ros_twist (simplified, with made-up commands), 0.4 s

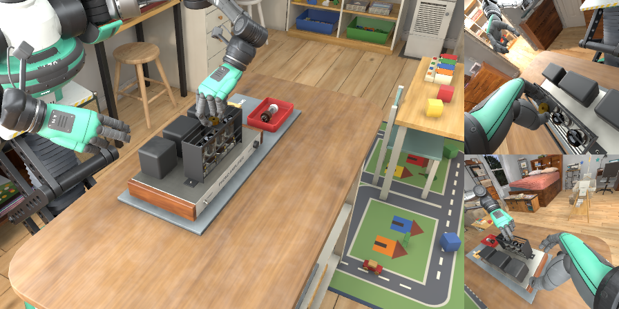R 452 -100 270, -20 68 -71, 96 29 0, 65, tips 15 7 124, 24 87 125, 6 87 125, -10 40 66, -22 39 60. L 510 163 187, 0 -1 -100, 23 97 -1, 17, tips 14 -28 124, 24 -59 125, 7 -62 125, -10 -43 56, -22 -41 51. Base. Camera 1071 -517 738, -47 64 -60, 81 59 0

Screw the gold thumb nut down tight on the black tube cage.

right_twist: {linear: {x: 0.000, y: 0.000, z: 0.000}, angular: {x: 0.00, y: 0.00, z: 0.00}}
right_gripper: {position: 0.066}
right_thumb: {thumb_x: 0.000, thumb_y: 0.000, thumb_z: 0.000}
right_index: {index_x: 0.000, index_y: 0.000, index_z: 0.000}
right_middle: {middle_x: 0.000, middle_y: 0.000, middle_z: 0.000}
right_ring: {ring_x: 0.000, ring_y: 0.000, ring_z: 0.000}
right_little: {little_x: 0.000, little_y: 0.000, little_z: 0.000}
left_twist: {linear: {x: 0.003, y: 0.000, z: -0.001}, angular: {x: 0.04, y: 0.00, z: -0.48}}
left_gripper: {position: 0.002}
left_thumb: {thumb_x: 0.000, thumb_y: 0.000, thumb_z: 0.000}
left_index: {index_x: 0.000, index_y: 0.000, index_z: 0.000}
left_middle: {middle_x: 0.000, middle_y: 0.000, middle_z: 0.000}
left_ring: {ring_x: 0.000, ring_y: 0.000, ring_z: 0.000}
left_little: {little_x: 0.000, little_y: 0.000, little_z: 0.000}
cmd_vel: {linear: {x: 0.000, y: 0.000}, angular: {z: 0.000}}
